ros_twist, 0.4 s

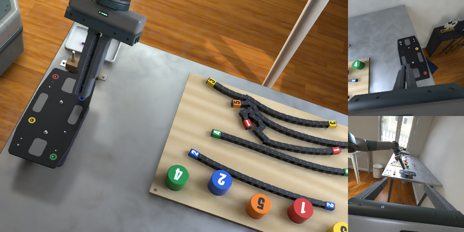R 596 -64 242, 65 70 -30, 75 -65 12, 128. L 903 297 79, 44 -36 -82, -64 -76 0, 5. Camera 1411 152 839, -45 32 -83, 31 93 19

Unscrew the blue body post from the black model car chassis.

right_twist: {linear: {x: 0.000, y: 0.000, z: 0.000}, angular: {x: 0.00, y: 0.00, z: 0.00}}
right_gripper: {position: 0.128}
left_twist: {linear: {x: -0.002, y: -0.001, z: 0.001}, angular: {x: -0.01, y: -0.01, z: 0.75}}
left_gripper: {position: 0.000}
